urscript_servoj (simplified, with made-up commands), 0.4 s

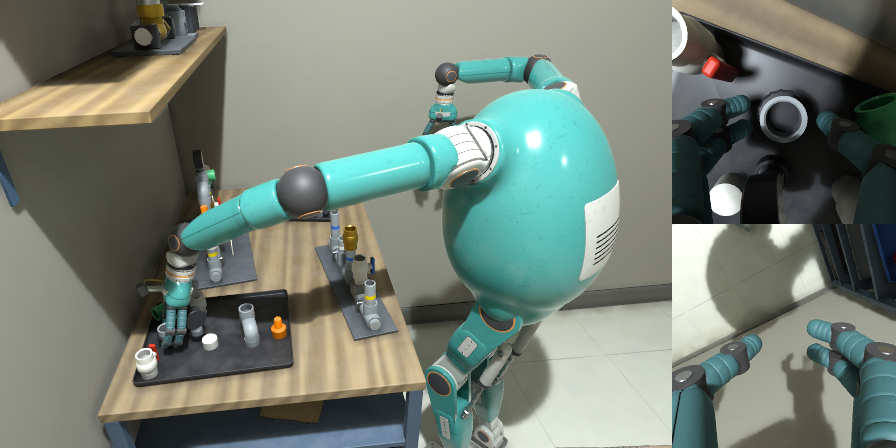R joints 80 76 -62 119 95 -90 31, 397 -248 204, 0 0 -100, 87 50 1, 38, tips 0 -28 145, 12 27 147, -12 27 146. L joints 47 89 -73 58 -85 48 -31, 375 763 35, 10 32 -94, 96 -29 1, 55, tips 0 37 145, 12 -36 146, -12 -35 146. Torso joints 479. Base. Camera -472 1001 745, 65 -58 -49, -67 -74 -3
right: servoj([1.3942, 1.3315, -1.0820, 2.0785, 1.6663, -1.5640, 0.5439])
right: rq_move(179)
right: set_thumb([0.000, -0.028, 0.145])
right: set_index([0.012, 0.027, 0.147])
right: set_middle([-0.012, 0.027, 0.146])
left: servoj([0.8187, 1.5553, -1.2804, 1.0142, -1.4766, 0.8343, -0.5479])
left: rq_move(143)
left: set_thumb([0.000, 0.037, 0.145])
left: set_index([0.012, -0.036, 0.146])
left: set_middle([-0.012, -0.035, 0.146])
set_torso([0.479])
set_base([0.000, 0.000, 0.0000])

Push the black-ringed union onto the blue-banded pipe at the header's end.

right: rq_move(180)
right: set_thumb([0.000, -0.027, 0.145])
left: servoj([0.8167, 1.5510, -1.2809, 1.0101, -1.4773, 0.8306, -0.5480])
left: rq_move(181)
left: set_thumb([0.000, 0.025, 0.145])
left: set_index([0.012, -0.024, 0.146])
left: set_middle([-0.012, -0.023, 0.146])
set_base([0.000, 0.000, -0.0001])
